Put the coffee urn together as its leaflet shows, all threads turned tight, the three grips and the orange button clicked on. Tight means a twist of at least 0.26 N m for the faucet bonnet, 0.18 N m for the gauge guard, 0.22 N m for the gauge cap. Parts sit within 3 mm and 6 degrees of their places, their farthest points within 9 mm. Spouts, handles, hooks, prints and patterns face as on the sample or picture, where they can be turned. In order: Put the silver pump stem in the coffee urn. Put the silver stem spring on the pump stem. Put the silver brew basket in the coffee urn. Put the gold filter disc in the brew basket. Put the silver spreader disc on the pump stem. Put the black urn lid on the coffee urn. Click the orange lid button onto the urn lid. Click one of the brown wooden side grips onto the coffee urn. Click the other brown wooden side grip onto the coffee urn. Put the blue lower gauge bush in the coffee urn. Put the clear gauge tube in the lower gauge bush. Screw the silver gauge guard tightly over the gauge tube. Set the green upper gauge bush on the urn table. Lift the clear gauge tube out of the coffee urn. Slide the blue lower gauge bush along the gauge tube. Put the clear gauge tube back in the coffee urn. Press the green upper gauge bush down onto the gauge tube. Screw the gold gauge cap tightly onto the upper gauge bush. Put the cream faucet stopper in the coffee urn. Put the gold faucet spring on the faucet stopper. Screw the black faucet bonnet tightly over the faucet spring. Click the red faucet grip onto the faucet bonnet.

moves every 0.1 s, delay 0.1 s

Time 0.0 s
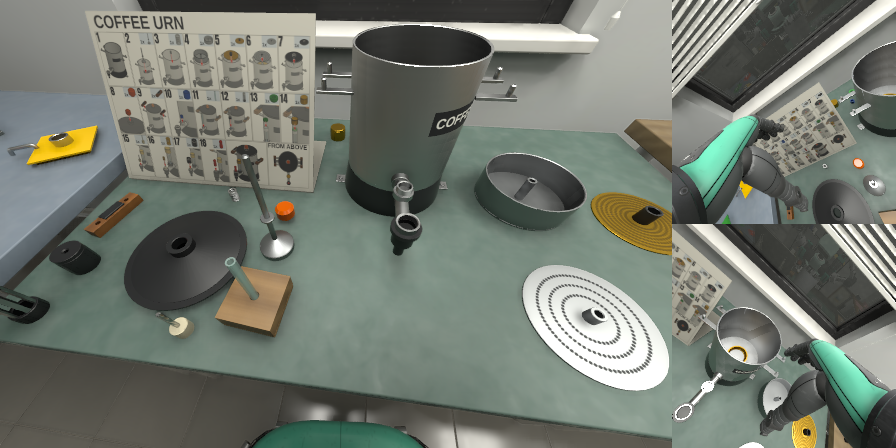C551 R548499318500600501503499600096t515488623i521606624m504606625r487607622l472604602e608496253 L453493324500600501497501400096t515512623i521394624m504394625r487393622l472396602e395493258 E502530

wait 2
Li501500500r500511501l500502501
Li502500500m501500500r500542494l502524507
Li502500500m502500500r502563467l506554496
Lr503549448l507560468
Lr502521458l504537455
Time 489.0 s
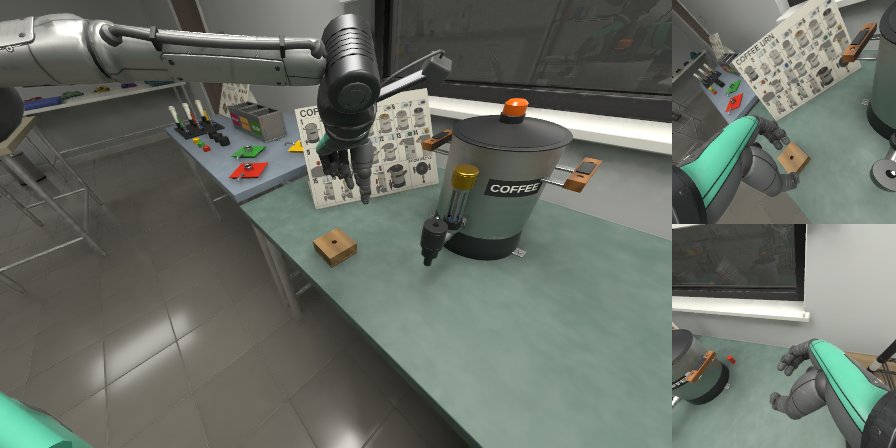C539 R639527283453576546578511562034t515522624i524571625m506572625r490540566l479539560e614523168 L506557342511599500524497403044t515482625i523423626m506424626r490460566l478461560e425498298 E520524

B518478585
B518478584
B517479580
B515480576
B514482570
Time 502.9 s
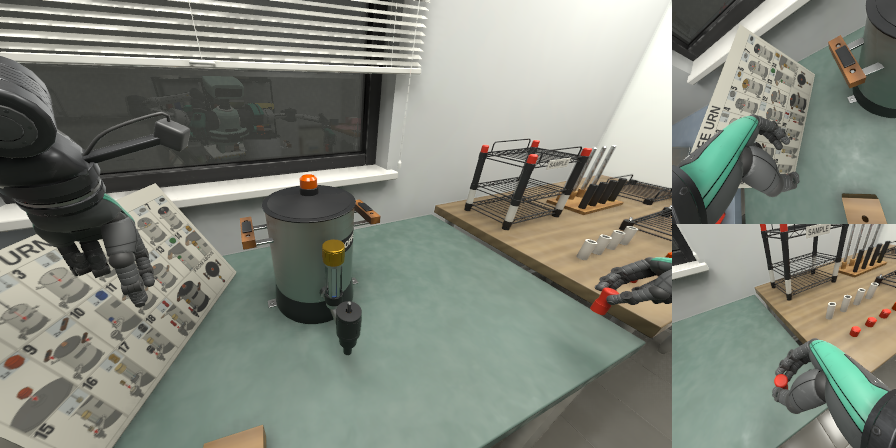C528 R628581335438576520541510591014t515532624i523561625m506561625r490543556l478542551e629538220 L436556309517596479561473426044t515482625i523423626m506424626r490460566l478461560e380516242 E500512

hold
hold
R486498501500498500500
R471496502500496499500
R456492503501495499500
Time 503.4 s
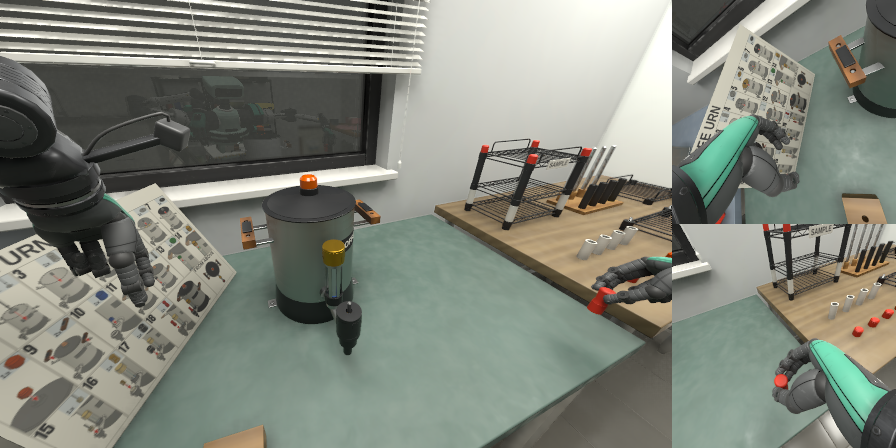C528 R624580335437576519540510591014t515532624i523561625m506561625r490543556l478542551e629538220 L436556309517596479561473426044t515482625i523423626m506424626r490460566l478461560e380516242 E500512

R450488504501496499500
R446486504501497499500
R445486503
R445486501501499500500
R445485499
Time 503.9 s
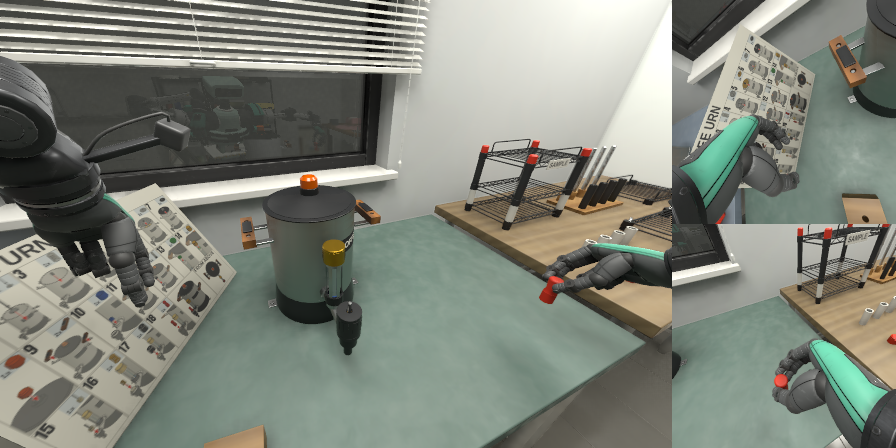C528 R599575336438577517535508593014t515532624i523561625m506561625r490543556l478542551e629538220 L436556309518596479561473426044t515482625i523423626m506424626r490460566l478461560e380516242 E500512

R445485498
R444485497500499500500
R445486496
R445486494501500499500
R445487493
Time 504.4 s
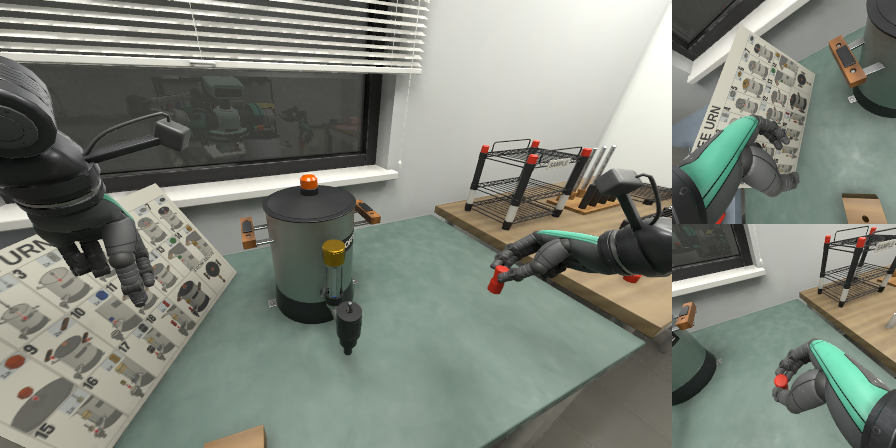C528 R571568334438577516534508594014t515532624i523561625m506561625r490543556l478542551e629539225 L436556309517596479561473426044t515482625i523423626m506424626r490460566l478461560e380516242 E500512

R445487492
R445488491e495502528
R446488490
R445488489500501500500
R445490487
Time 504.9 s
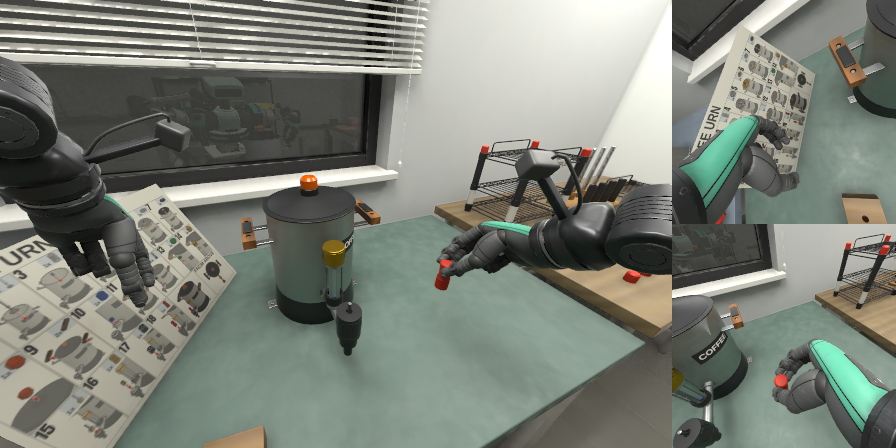C528 R543562330439577518535506594014t515532624i523561625m506561625r490543556l478542551e626540238 L436556309517596479561473426044t515482625i523423626m506424626r490460566l478461560e380516242 E500512

R446490486501500499500
R447490485
R447492484
R449494484e470496542
R458497486
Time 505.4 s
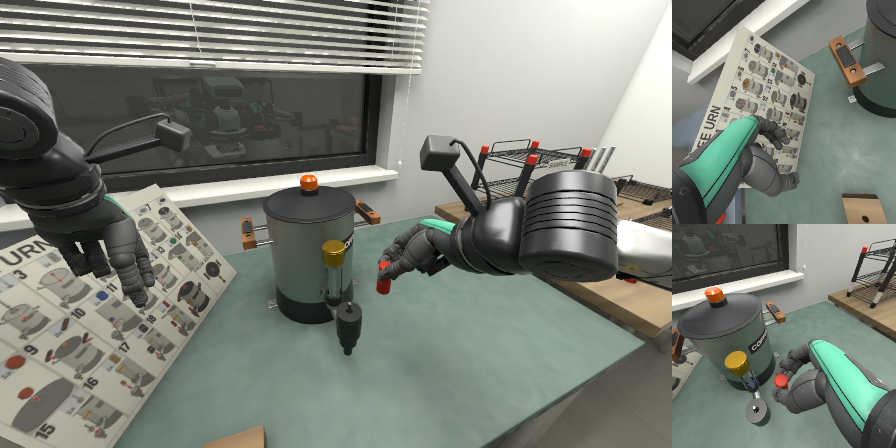C528 R516557322440578518535505593014t515532624i523561625m506561625r490543556l478542551e616542260 L436556309517596479561473426044t515482625i523423626m506424626r490460566l478461560e380516242 E500512

R469499489
R484500493500500500500
R494500497
hold
hold
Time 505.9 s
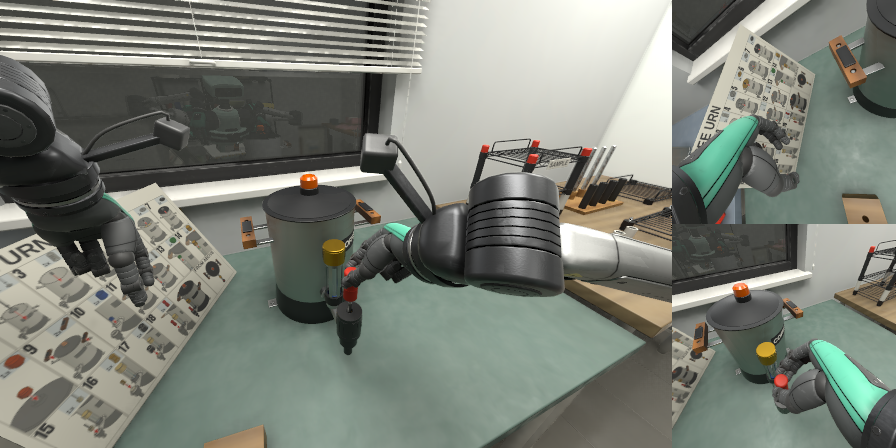C528 R505557318440578519536505593014t515532624i523561625m506561625r490543556l478542551e607540270 L436556309518596479561473426044t515482625i523423626m506424626r490460566l478461560e380516242 E500512

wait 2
R500503499501500499500
R500506499501500498500
R499508499
R499507500
R500508499
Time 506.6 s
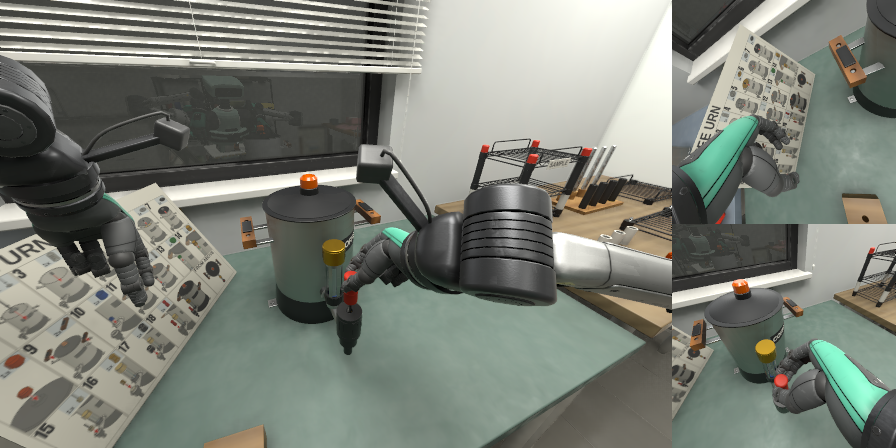C528 R505559318441579519536504593014t515532624i523561625m506561625r490543556l478542551e606541270 L436556309518596479561473426044t515482625i523423626m506424626r490460566l478461560e380516242 E500512

R500509499
R500509500
R500508500
R500505500
hold
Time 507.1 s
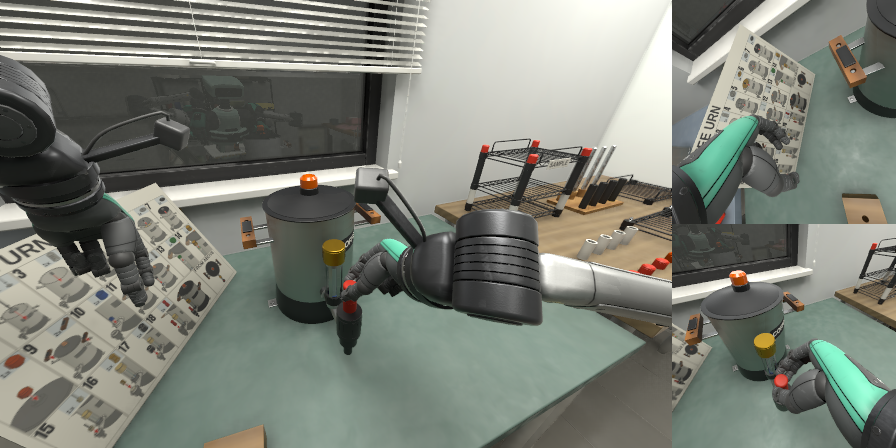C528 R505563318441579519536504593014t515532624i523561625m506561625r490543556l478542551e607543270 L436556309518596479561473426044t515482625i523423626m506424626r490460566l478461560e380516242 E500512

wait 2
R500501500t500508498i500496499m500495498
Rt500499500i500499500m500499500
Ri500501500m500501500
R500500499t500499500i500502500m500502500
R500499499t500499500i500503500m500503500
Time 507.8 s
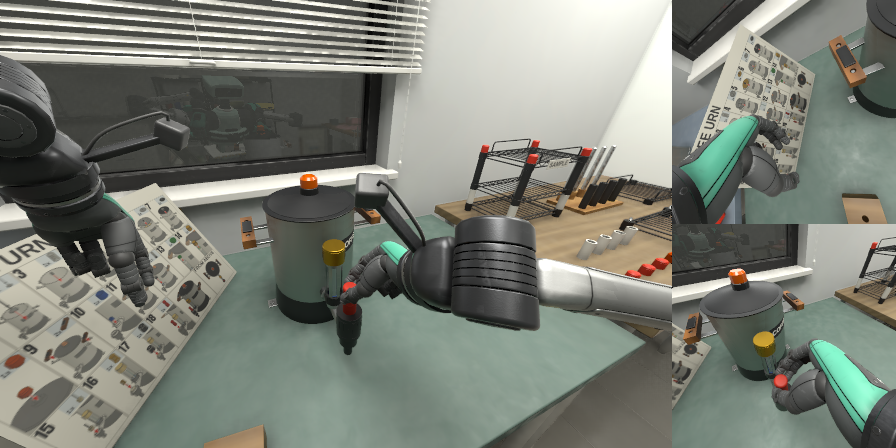C528 R505564318441579519536504593017t515530625i523561625m506561625r490543556l478542551e607543270 L436556309518596479561473426044t515482625i523423626m506424626r490460566l478461560e380516242 E500512

R500497500t500498500i500503500m500503500
R500494500t500498500
R500490500500500499500t500498500i500502500m500502500r500498504l500499504
R499486500498500492500r500499504l500499503
R497484499495501486500t500504500i500498500m501497500r500498509l501498508
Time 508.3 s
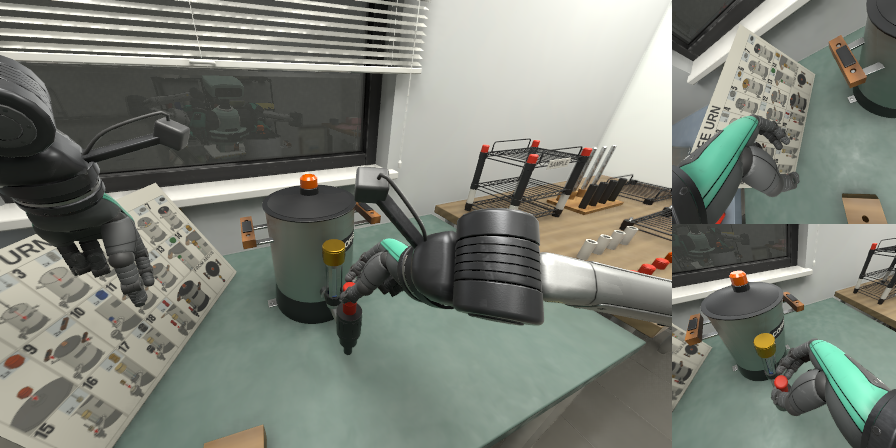C528 R505562318442579519536504593023t515528625i523565625m506565625r490542557l478541552e607543270 L436556309518596479561473426044t515482625i523423626m506424626r490460566l478461560e380516242 E500512

R496487499494501482500t500506500i500496500m501495500
R497492500493500481500i500496500m500495500
R498497501493500481500t500505500i500496500m500495500
R497499501493500481500t500505500i500496500m500495500
R497500501494500481500i500495500m500496500e471475512
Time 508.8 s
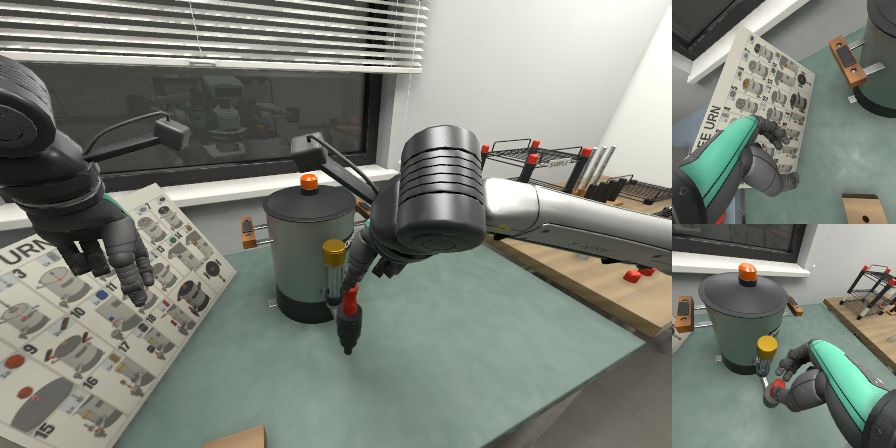C528 R505558318467594511537503593012t515533625i523561625m506560625r490540566l479539560e594533280 L436556309517596479561473426044t515482625i523423626m506424626r490460566l478461560e381516242 E500512

R497500500494500481500t500503499i500499500m500498499e472468508
R497500500495500483500t501511496i499495498m500494497r500500498l500500498e475470505
R498501500495500485500t500502499i500499499m500499499r501500500l501500500e477474503
R499502501497500491500t500507498i500496499m500497499r500500499l500500499
R500506500t501511496i499494498m499495498r500500497l501500497e494490499
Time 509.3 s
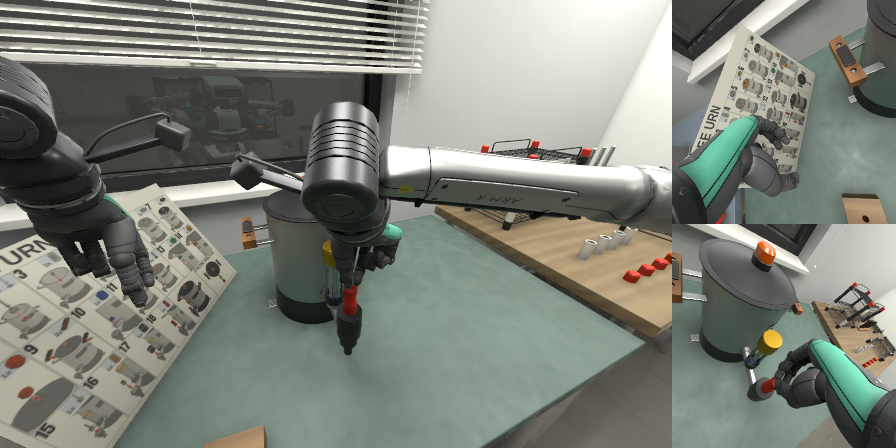C528 R505558318497600501538500593000t516543622i523555624m506554623r490540565l479539559e581520284 L436556309517596479561473426044t515482625i523423626m506424626r490460566l478461560e381516242 E500512

R500509500t502515494i499492498m499493497l501500497e500494498
R500511499t501509496i499496498m500496498r500500497l501501497e501495498
R500515499t500493502i501503502m501504502r500500502l500500503e501498499
R500519499i501504502r500501504l500500503e502498499
R501519499i501506503r500500504l500500503
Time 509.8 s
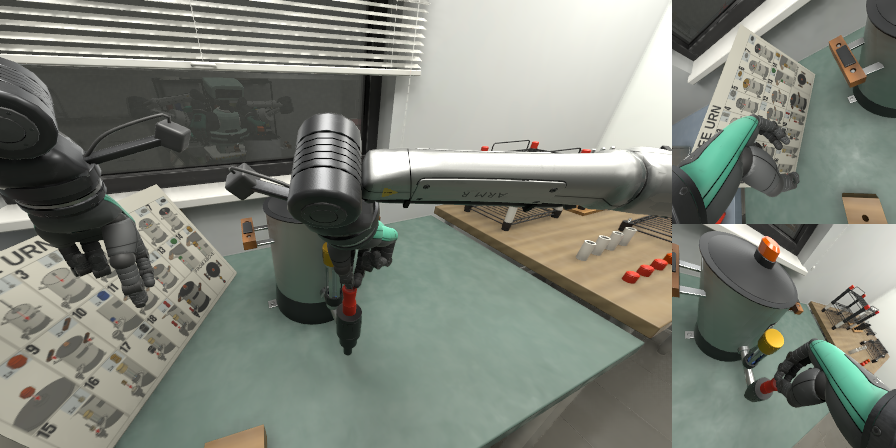C528 R505560319500600502538498592000t515545622i523553623m506553623r490540562l479539556e580516283 L436556309518596479561473426044t515482625i523423626m506424626r490460566l478461560e380516243 E500512

R500519498t500499501i500504501m500500501r500500501
Rt501503499i500501500m500498499r500500497l500500498
Rt501507498i500499500m499496499
Rt501508497i500498499m499495498r500500497l501500497
R500516499t502511496i499496499m499494498r500500497l501501498 L496497507500498500500
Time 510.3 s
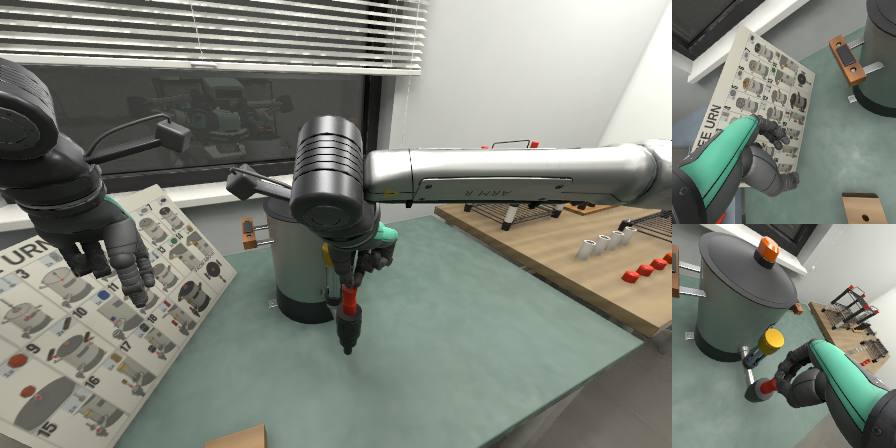C528 R505560319499600503539498592000t515545621i523554623m506553623r490540563l479539557e580514283 L436556309518596479561473426044t515482625i523423626m506424626r490460566l478461560e380516243 E500512

R500510500t502510496m500495498l501501498 L488492516500494500500
R500505500i499496499m500496498r500500497l500500498 L479486526500489501500
R500500500t501508497l500500498e500495498 L472481532500484501500
R500494500t501506498i500498500m500497499r500501497l500500498e498489496 L467476532501482501500
R500488500t501505498m500498499l500501498e498487495 L464474530501481501500
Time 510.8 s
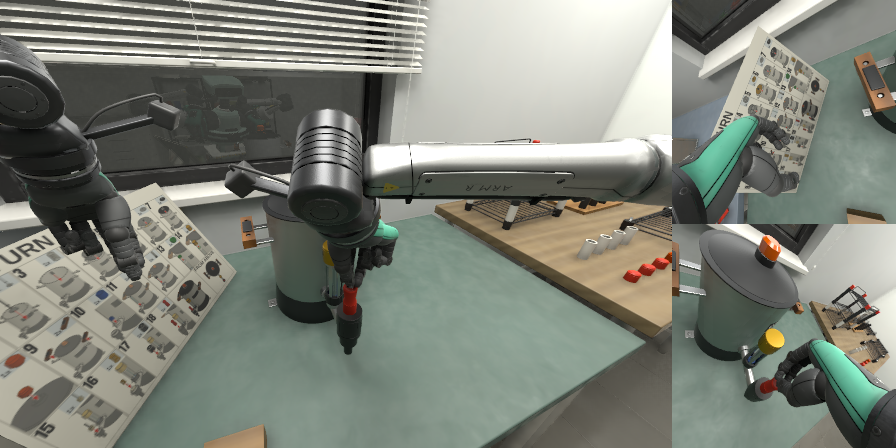C528 R505559318500600501538499592000t515546621i523554623m506552623r490540559l479540554e580513282 L429551317520596482571473435044t515482625i523423626m506424626r490460566l478461560e382514245 E500512

R505485499t499492503i501501502m501504502r500500508l500499506e504488493 L461473527501482501500
R514487498t499492503 L461476524500482501500
R513492499500501500500l500499506 L473485515500488501500
R507497500l500500502
hold
